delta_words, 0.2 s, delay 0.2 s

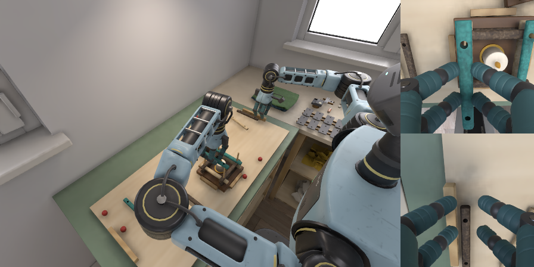R 310 612 800, 0 100 0, -64 0 -77, 20, tips 19 -18 131, 19 19 131, -19 18 131, -19 -18 131. L 44 532 444, 0 100 0, 67 0 74, 8, tips 19 10 131, 19 -14 131, -19 -13 131, -19 12 131. Base. Camera 681, 0 69 73, 100 1 0

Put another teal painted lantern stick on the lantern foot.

R right 0 close 1i500500500m500500500r500500500 L right 6 down 31 cw 1 close 8t500488495i500521490m500520490r500480490 B500500500
